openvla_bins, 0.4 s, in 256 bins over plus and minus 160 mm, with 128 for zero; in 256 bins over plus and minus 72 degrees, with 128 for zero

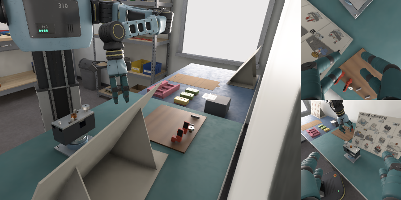R -516 -136 497, 83 37 41, 21 47 -86, 112, tips 19 -66 131, 19 66 131, -19 66 131, -19 -66 131. L -106 -9 704, 9 97 24, -24 -22 95, 37, tips 19 26 131, 19 -27 131, -19 -26 131, -19 26 131. Base. Camera 460, 4 -91 -42

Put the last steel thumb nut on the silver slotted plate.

128 128 128 128 128 128 255 128 128 128 128 128 128 128 128 128 128 128 128 211 132 145 126 101 116 85 128 128 128 128 128 128 128 128 128 128 128 128 128 128 128
